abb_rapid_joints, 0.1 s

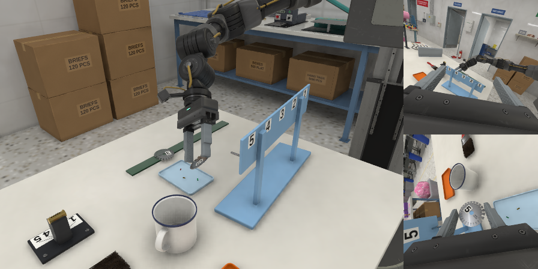R joints 66 40 -68 63 -44 -2 -60, 752 -307 115, 59 41 -70, -12 -81 -58, 59. L joints 45 48 -14 132 -50 4 -85, 480 145 435, 38 -92 -7, -92 -38 7, 110. Torso joints 761. Camera 1214 56 496, -70 -53 -49, -59 81 -2
T_ROB_R: MoveAbsJ [66.4,39.9,-67.9,63.2,-43.6,-2.3,-60.4], vmax, fine, tool0;
T_ROB_R: g_MoveTo 59.3;
T_ROB_L: MoveAbsJ [45.0,48.3,-14.4,132.3,-50.5,4.2,-84.9], vmax, fine, tool0;
T_ROB_L: g_MoveTo 110.0;
Set_torso [761.4];

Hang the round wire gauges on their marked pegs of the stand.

T_ROB_R: MoveAbsJ [66.4,40.0,-64.4,62.8,-47.4,-0.1,-52.3], vmax, fine, tool0;
T_ROB_R: g_MoveTo 56.5;
T_ROB_L: MoveAbsJ [45.0,48.3,-14.4,132.3,-50.5,4.1,-84.8], vmax, fine, tool0;
